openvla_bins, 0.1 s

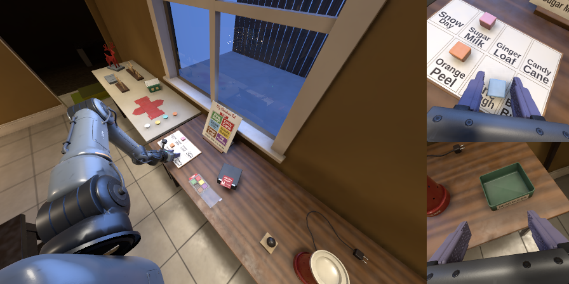R 387 686 344, 61 18 77, 50 67 -55, 94. L -258 77 969, 32 -4 95, 89 34 -29, 44. Base. Head 59 51. Camera 838, 0 -64 -77

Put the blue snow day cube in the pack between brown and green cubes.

128 128 128 128 128 128 255 128 128 128 128 128 128 68 128 128 128 128 128
